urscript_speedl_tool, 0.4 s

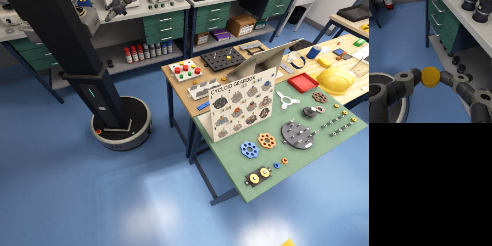R -590 614 1378, -81 58 -5, -7 0 100, 25, tips 0 -25 175, 30 100 174, 0 23 177, -30 95 176. Base. Camera 1588, 3 84 54, 100 -4 0

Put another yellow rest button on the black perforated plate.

speedl(in_tool([-0.001, -0.002, -0.002, 0.00, 0.00, 0.00]), a=5)
rq_move(238)
set_thumb([0.000, 0.000, 0.000])
set_index([0.000, 0.000, 0.000])
set_middle([0.000, 0.000, 0.000])
set_ring([0.000, 0.000, 0.000])
set_base([0.257, -0.026, -0.528])
